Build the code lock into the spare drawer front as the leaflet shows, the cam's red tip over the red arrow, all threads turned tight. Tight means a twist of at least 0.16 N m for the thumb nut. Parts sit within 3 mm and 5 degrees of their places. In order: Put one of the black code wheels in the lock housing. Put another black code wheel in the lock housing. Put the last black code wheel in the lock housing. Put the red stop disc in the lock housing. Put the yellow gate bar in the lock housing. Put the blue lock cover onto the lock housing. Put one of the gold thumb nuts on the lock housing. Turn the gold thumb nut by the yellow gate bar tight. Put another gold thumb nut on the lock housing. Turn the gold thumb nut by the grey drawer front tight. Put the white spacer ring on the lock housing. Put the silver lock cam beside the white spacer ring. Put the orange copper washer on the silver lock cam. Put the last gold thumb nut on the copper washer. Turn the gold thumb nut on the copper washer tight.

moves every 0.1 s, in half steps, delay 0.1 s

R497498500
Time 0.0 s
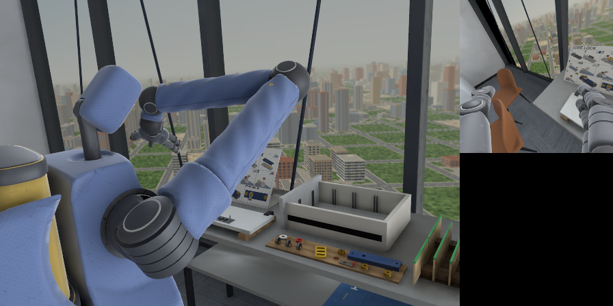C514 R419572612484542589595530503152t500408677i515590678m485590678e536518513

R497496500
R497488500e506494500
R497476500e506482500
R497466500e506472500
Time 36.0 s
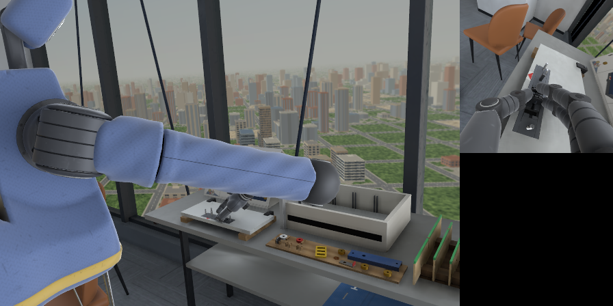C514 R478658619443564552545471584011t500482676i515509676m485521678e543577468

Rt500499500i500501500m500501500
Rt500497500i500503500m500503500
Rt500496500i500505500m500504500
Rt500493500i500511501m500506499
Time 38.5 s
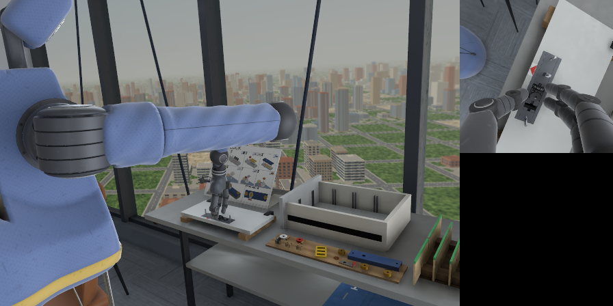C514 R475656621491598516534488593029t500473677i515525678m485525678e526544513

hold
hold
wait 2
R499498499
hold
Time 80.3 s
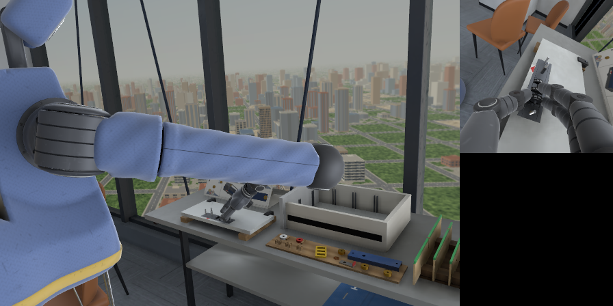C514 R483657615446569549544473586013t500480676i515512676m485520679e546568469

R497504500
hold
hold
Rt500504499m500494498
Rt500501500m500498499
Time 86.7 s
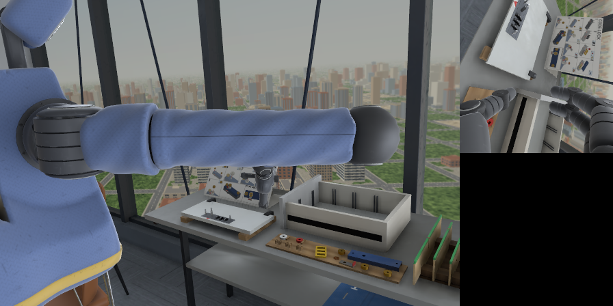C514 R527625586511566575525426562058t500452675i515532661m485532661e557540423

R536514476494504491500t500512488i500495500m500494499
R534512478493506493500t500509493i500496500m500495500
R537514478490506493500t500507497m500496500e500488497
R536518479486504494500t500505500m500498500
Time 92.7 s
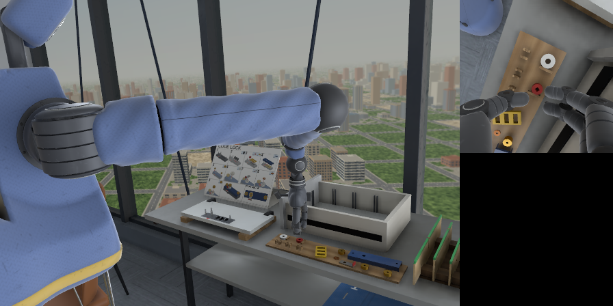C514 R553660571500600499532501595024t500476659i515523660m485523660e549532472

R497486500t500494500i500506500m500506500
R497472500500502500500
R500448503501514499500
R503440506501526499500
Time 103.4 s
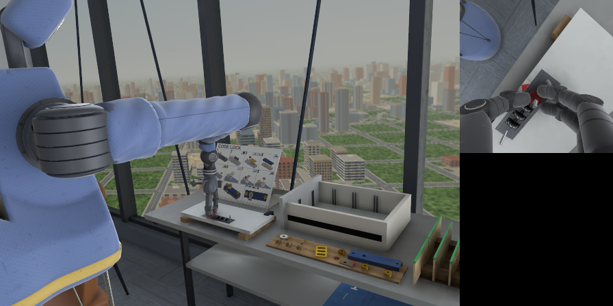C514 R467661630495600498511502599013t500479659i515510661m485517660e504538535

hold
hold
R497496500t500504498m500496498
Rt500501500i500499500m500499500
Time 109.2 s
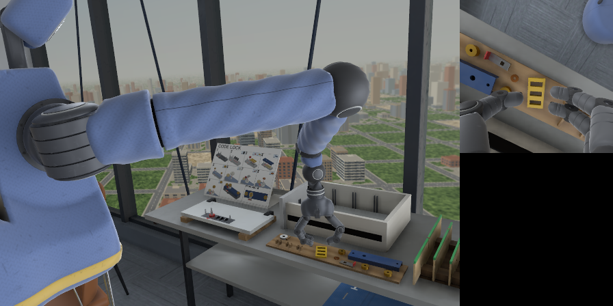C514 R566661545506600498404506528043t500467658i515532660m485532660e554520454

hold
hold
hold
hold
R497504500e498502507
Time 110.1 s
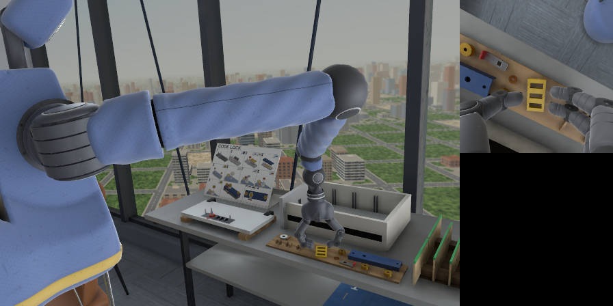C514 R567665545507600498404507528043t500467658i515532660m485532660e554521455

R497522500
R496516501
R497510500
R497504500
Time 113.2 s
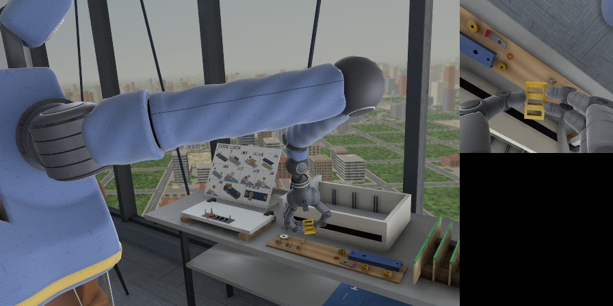C514 R556648554519595524402515515030t500472659i515524660m485524661e556517439

R400490572546466478500e508550462
R401494571546464478500e508560468
R401494571540464478500e504566482
R401492571533464479500
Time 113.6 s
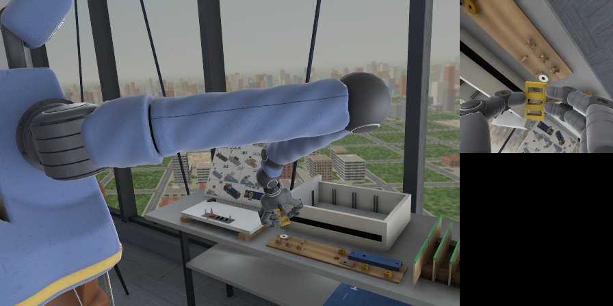C514 R535646571524579557405531497030t500472659i515524660m485524661e557525433

R403494575520464483500e497538537
R406498575506464486500e493516568
R408500575489466489500e487502596
R413504571475468491500
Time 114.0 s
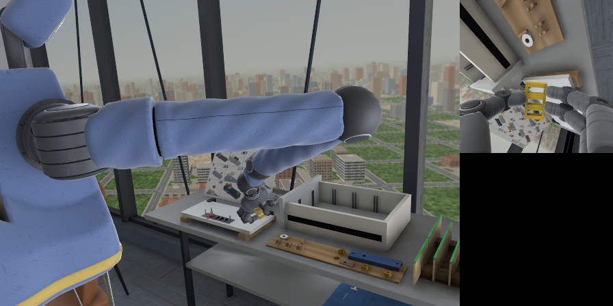C514 R515645587516570569413543476030t500472659i515524660m485524661e556532443

R420506567466472494500e469486631
R427506563463476497500e460492628
R430508557462478498500
R433504557462480498500
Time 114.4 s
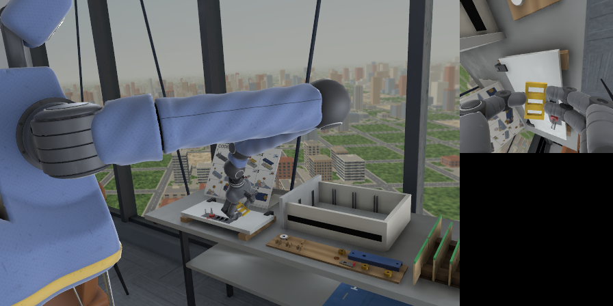C514 R499647602506585552422537449030t500472659i515524660m485524661e550529470

R434504559462480498500
R434506556460482497500
R441512552460486497500e408482635
R450520546462488498500e401492627
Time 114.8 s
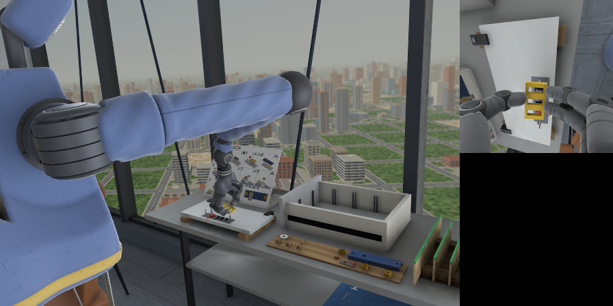C514 R485649614501596526431520430030t500472659i515524660m485524661e535524501

R467520529465492498500
R486514514467496498500
R496508504479500498500
hold
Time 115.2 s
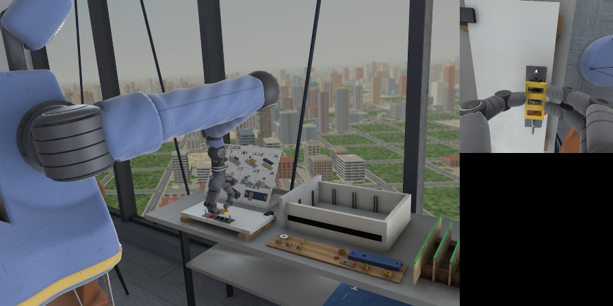C514 R479654619500600501435501424030t500472659i515524660m485524661e516523524

R500500497499500499500
R500498497
hold
hold
hold
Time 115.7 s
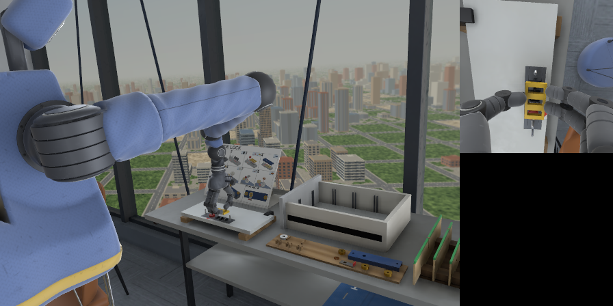C514 R479654618500600500435500424030t500472659i515524660m485524661e514523526

hold
hold
R499500499
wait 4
R500498500504500499500
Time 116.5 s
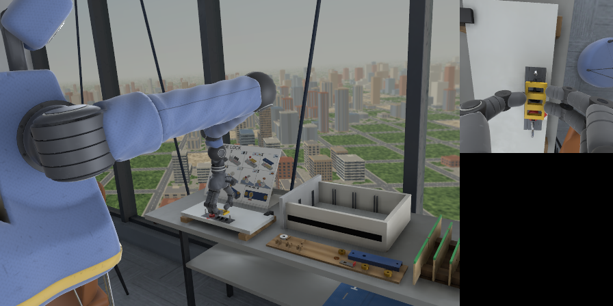C514 R479654618500600500435500424030t500472659i515524660m485524661e514523526

R501500499507498499500
R501504499
R497506500501500499500
R496508501
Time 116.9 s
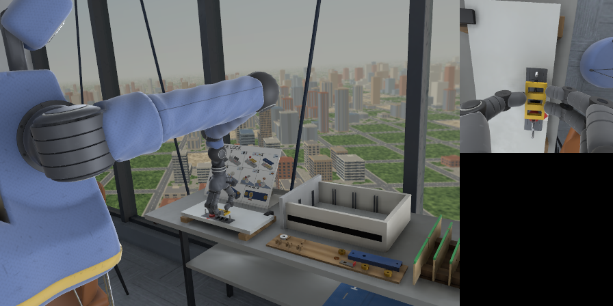C514 R480655618501600503436503424030t500472659i515524660m485524661e516523524

R496508501
R497508500
R499508499
R499508499
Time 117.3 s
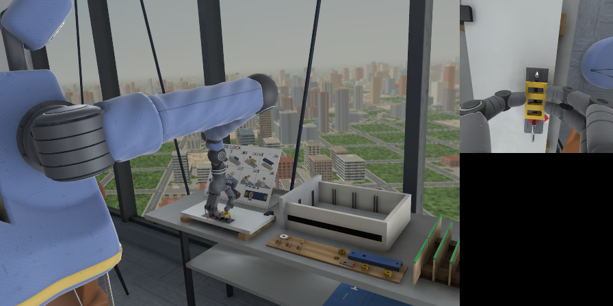C514 R480657618501600503435503424030t500472659i515524660m485524661e515525525

R497506500
R496506501
R497506500
R497508500
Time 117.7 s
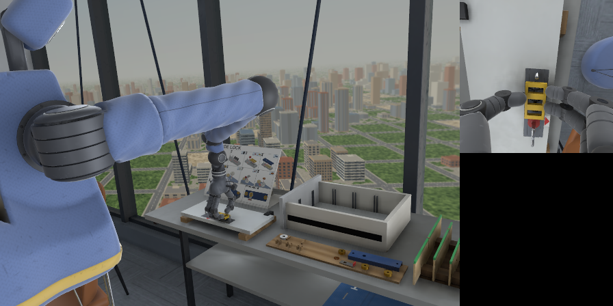C514 R480659618501600503435503424030t500472659i515524660m485524661e515526525

R499508499
R497508500
R497506500
R497502500
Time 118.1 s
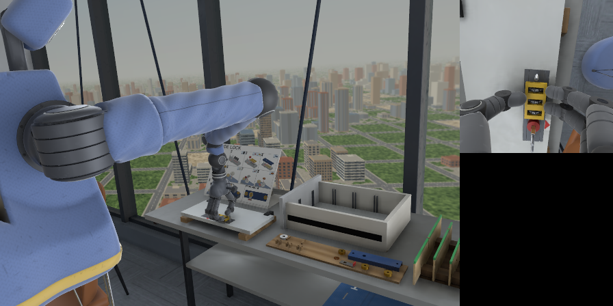C514 R480662618501600503435503424030t500472659i515524660m485524661e515528525

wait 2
R497496500t500504499i500497499m500497499
Rt500501500i500499500m500499500
R497494500t500499500i500501500m500501500
R497494500t500497500i500503500m500503500
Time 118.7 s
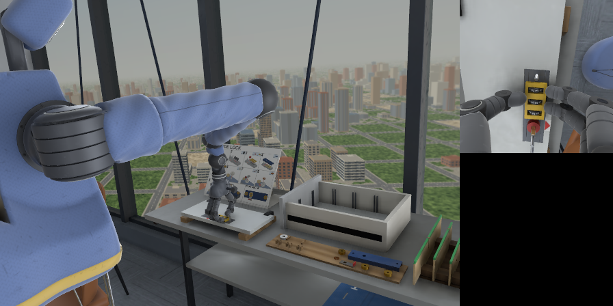C514 R480662618501600503435503424030t500472659i515524660m485524661e515528525

R497494500t500496500i500504500m500504500
Rt500495500i500508500m500508500
R499496499
hold
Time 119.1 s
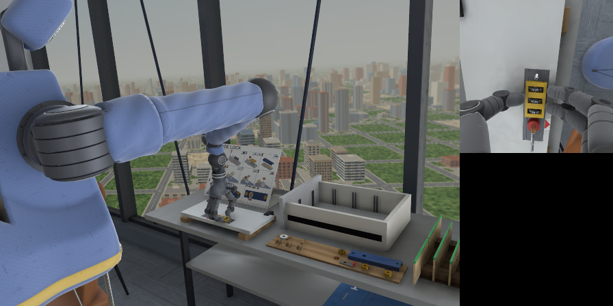C514 R480661618501600503435503424038t500468659i515528660m485528661e515528525

hold
hold
R497494500t500497502i500504503m500504502
R497488500
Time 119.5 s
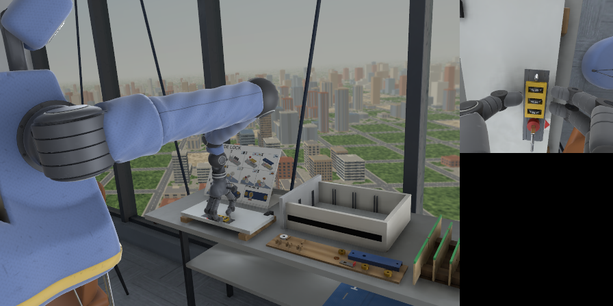C514 R480661618501600503435503424045t500466659i515533660m485533661e515528525

R497478500i500503502
R500468497503502500500
R513448487513510502500t500499500
R531434475524522502500e570468420
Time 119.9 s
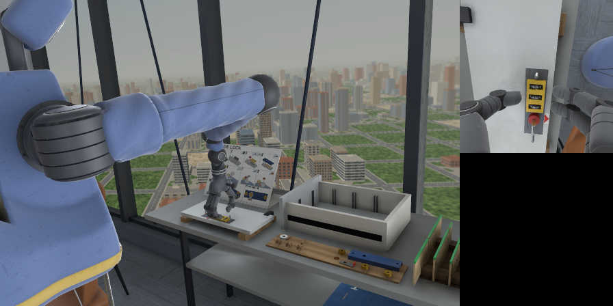C514 R481654617502600507433506426051t500463661i515536663m485536663e520523520

R551450458530530505500t500499500e578456402
R563474447532532505500e578460391
R566488444534532506500t500500501e582496378
R562492448534534509500e584524365
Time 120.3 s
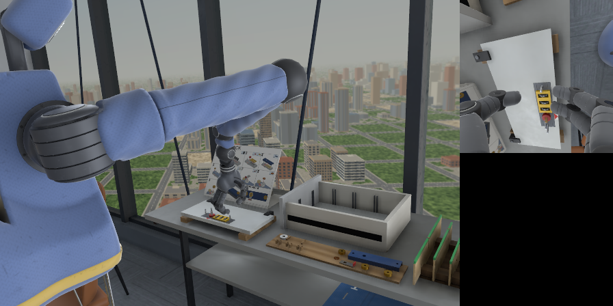C514 R494646608504595530418520447052t500462661i515536663m485536663e536516497

R561494451535536510500e577544364
R561494451537536512500e567544362
R564494449538538513500e554524366
R566498444538540516500e547536362
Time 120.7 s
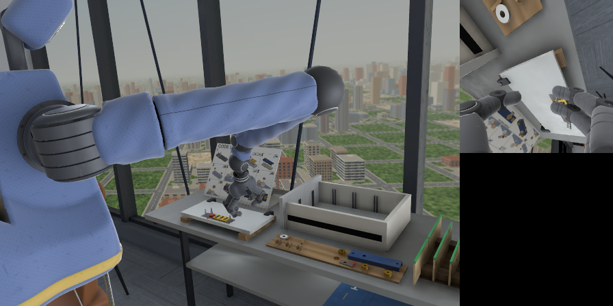C514 R509645597508584553405523478051t500462662i515536663m485536663e550522468

R569498444541542519500e543560349
R574502442539546523500
R580504439536548526500
R584508435531550532500e510570362
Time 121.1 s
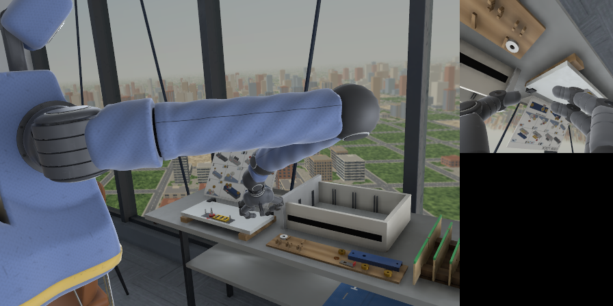C514 R523645586516571569401510512051t500462662i515536663m485536663e556531444

R589508433525554537500e503552377
R590502435519556540500e500534391
R590494435515554541500e496516407
R593484435515554541500e494498416
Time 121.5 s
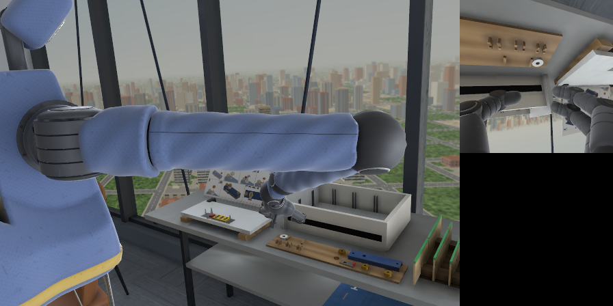C514 R543646571526565572416479550051t500462662i515536663m485536663e557542418

R591480433516556540500e493494421
R591478433518556538500e490500421
R593480432519554537500e485504425
R594484433516554537500e487500438
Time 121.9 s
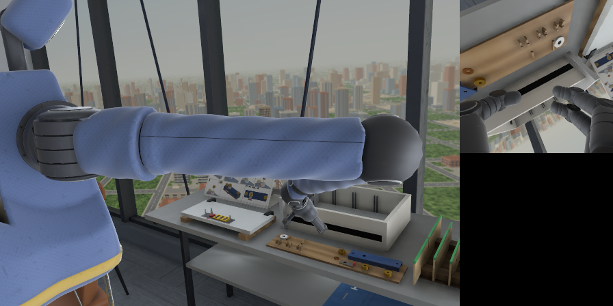C514 R567642554537564567459446574051t500462662i515536663m485536663e554542396

R594488433512554536500e488498453
R594496433501554538500e496484479
R596502435491552542500e501474507
R597506439480550545500
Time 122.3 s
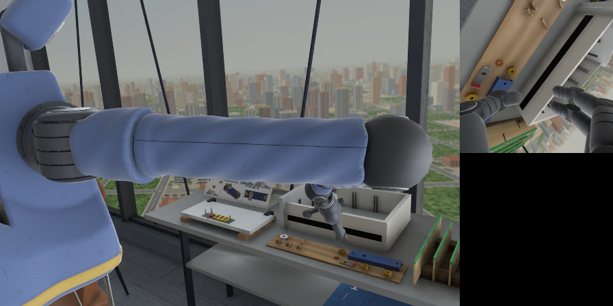C514 R585642540541572556502438578051t500462662i515536663m485536663e553540389

R597516439473548546500
R588532445465542545500
R573546454464536543500e518494616
R544554474461526540500e514502637
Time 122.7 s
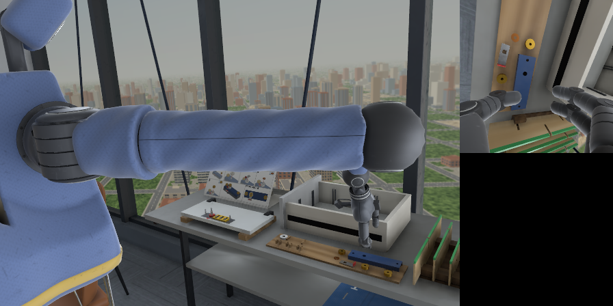C514 R605648526527592528547462580051t500462662i515536663m485536663e555536399

R518556493463516536500e508510654
R501544504470508529500
R497524506476502521500
R496510501484498513500
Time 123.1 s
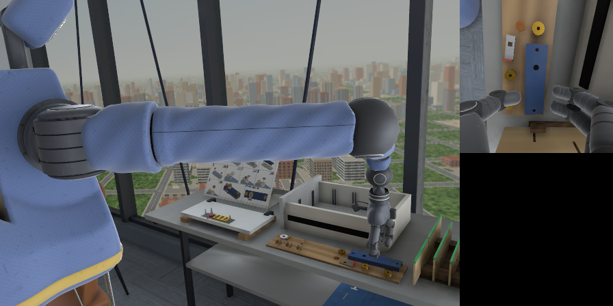C514 R610660523503600505562494579051t500462662i515536663m485536663e558537426

hold
hold
hold
hold
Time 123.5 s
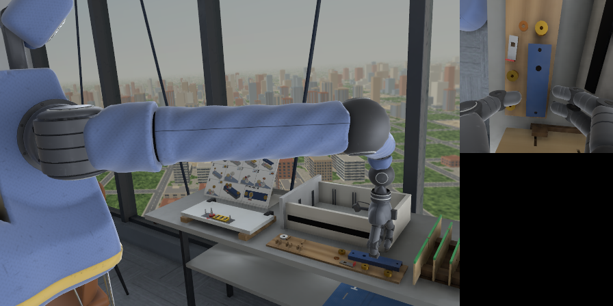C514 R609661523500600500561500579051t500462662i515536663m485536663e557538435

hold
hold
hold
hold
R494494500
